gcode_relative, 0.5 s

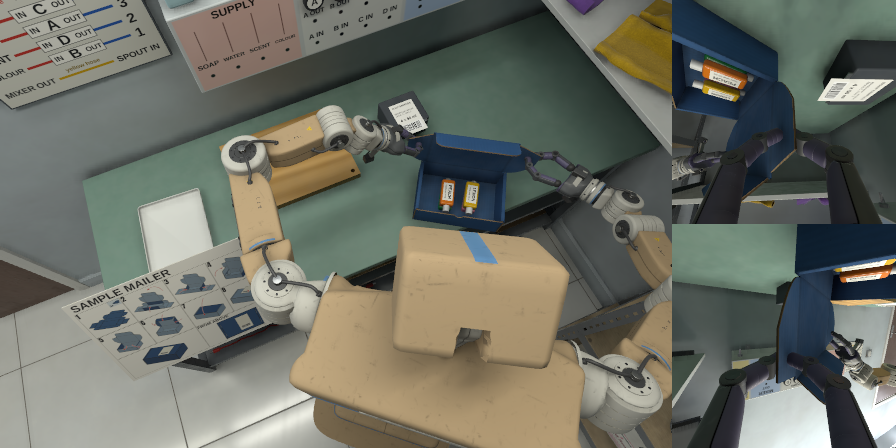R 592 -166 177, 43 89 -14, -90 44 0, 0, tips 0 -6 146, 0 10 146. L 556 132 179, 51 -53 -67, 72 70 0, 1, tips 0 9 145, 0 -8 146. Base. Camera -98 104 1173, 35 15 -93, 30 -95 -4

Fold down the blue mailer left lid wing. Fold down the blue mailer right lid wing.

T1 G91 G1 X-19.9 Y6.6 Z0.5 A-0.1 B-0.1 C-8.6 S0.0
T1 M100 (index) 0.0 -1.2 -0.3
T2 G91 G1 X-16.6 Y-11.1 Z-0.8 A0.2 B0.3 C7.0 S0.0
